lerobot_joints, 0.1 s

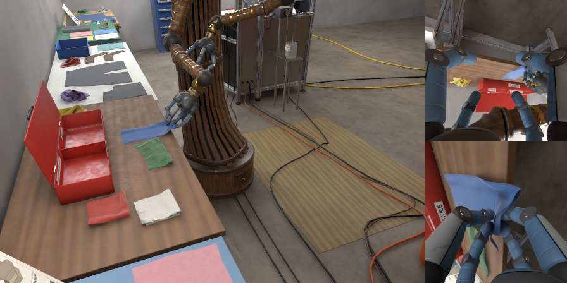R joints -34 -24 60 94 -22 -91 -32, 208 -713 879, -40 -55 -73, 88 0 -48, 15, tips 0 -17 179, 18 0 179, 0 17 179, -18 0 179. L joints -19 66 -125 119 15 -53 20, 86 -314 1039, -13 -60 -79, 81 40 -44, 99, tips 0 60 179, 59 0 179, 0 -59 179, -59 0 179. Torso joints 621. Base. Camera 1195 -1753 1599, -50 70 -51, 83 56 -3
{"right_j1.pos": -34.0, "right_j2.pos": -24.2, "right_j3.pos": 59.6, "right_j4.pos": 94.4, "right_j5.pos": -21.5, "right_j6.pos": -90.7, "right_j7.pos": -32.0, "right_grip.pos": 7, "right_thumb_x.pos": 0.0, "right_thumb_y.pos": -16.8, "right_thumb_z.pos": 178.7, "right_index_x.pos": 18.2, "right_index_y.pos": 0.5, "right_index_z.pos": 178.9, "right_middle_x.pos": -0.2, "right_middle_y.pos": 17.4, "right_middle_z.pos": 179.1, "right_ring_x.pos": -18.2, "right_ring_y.pos": -0.4, "right_ring_z.pos": 178.9, "left_j1.pos": -18.9, "left_j2.pos": 65.8, "left_j3.pos": -124.7, "left_j4.pos": 118.8, "left_j5.pos": 15.4, "left_j6.pos": -53.4, "left_j7.pos": 19.7, "left_grip.pos": 51, "left_thumb_x.pos": 0.0, "left_thumb_y.pos": 59.8, "left_thumb_z.pos": 179.0, "left_index_x.pos": 59.2, "left_index_y.pos": 0.1, "left_index_z.pos": 179.0, "left_middle_x.pos": -0.1, "left_middle_y.pos": -59.3, "left_middle_z.pos": 178.9, "left_ring_x.pos": -59.4, "left_ring_y.pos": 0.0, "left_ring_z.pos": 178.8, "t1.pos": 621.2, "forward.pos": 0.0, "left.pos": 0.0, "turn_left.pos": 0.0}

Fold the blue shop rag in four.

{"right_j1.pos": -33.9, "right_j2.pos": -24.2, "right_j3.pos": 59.7, "right_j4.pos": 94.5, "right_j5.pos": -21.0, "right_j6.pos": -90.6, "right_j7.pos": -32.3, "right_grip.pos": 3, "right_thumb_x.pos": 0.0, "right_thumb_y.pos": -13.7, "right_thumb_z.pos": 178.7, "right_index_x.pos": 14.2, "right_index_y.pos": 0.5, "right_index_z.pos": 178.9, "right_middle_x.pos": -0.2, "right_middle_y.pos": 13.4, "right_middle_z.pos": 179.2, "right_ring_x.pos": -14.2, "right_ring_y.pos": -0.4, "right_ring_z.pos": 178.9, "left_j1.pos": -18.9, "left_j2.pos": 65.8, "left_j3.pos": -124.7, "left_j4.pos": 118.8, "left_j5.pos": 15.4, "left_j6.pos": -53.4, "left_j7.pos": 19.7, "left_grip.pos": 51, "left_thumb_x.pos": 0.0, "left_thumb_y.pos": 59.5, "left_thumb_z.pos": 179.0, "left_index_x.pos": 58.9, "left_index_y.pos": 0.1, "left_index_z.pos": 179.0, "left_middle_x.pos": -0.1, "left_middle_y.pos": -58.9, "left_middle_z.pos": 178.9, "left_ring_x.pos": -58.9, "left_ring_y.pos": 0.0, "left_ring_z.pos": 178.8, "t1.pos": 621.2, "forward.pos": 0.0, "left.pos": 0.0, "turn_left.pos": 0.0}
